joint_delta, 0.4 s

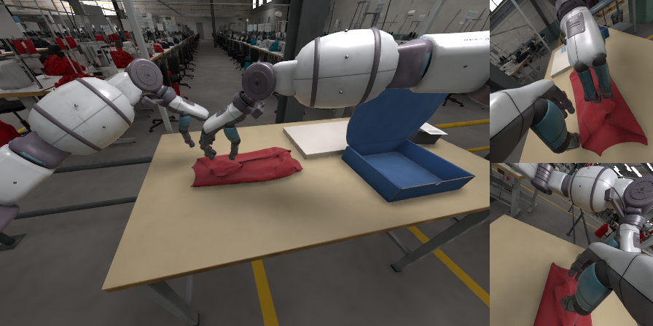R joints -34 137 71 109 109 -44 -13, 702 -29 110, 2 0 -100, 32 95 0, 46, tips 21 25 153, 30 91 154, 5 91 155. L joints 109 33 -59 88 92 -78 -28, 809 40 106, 0 0 -100, -21 98 0, 46, tips 21 -25 153, 30 -91 154, 5 -91 154. Torso joints 291. Base. Camera 259 -18 431, 76 -15 -63, -20 -98 0

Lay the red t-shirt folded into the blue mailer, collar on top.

R477564511468518510466501t500500500i500500500m500500500 L490508501505496506497500t500500500i500500500m500500500 B500500500
